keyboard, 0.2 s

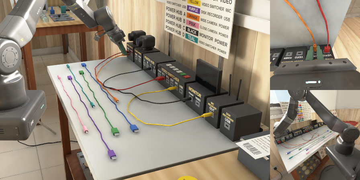R -58 482 1612, 42 89 17, -38 0 93, 11. Camera 534, 0 40 92, 100 0 0

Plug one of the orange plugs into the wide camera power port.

> d8 w2 x11
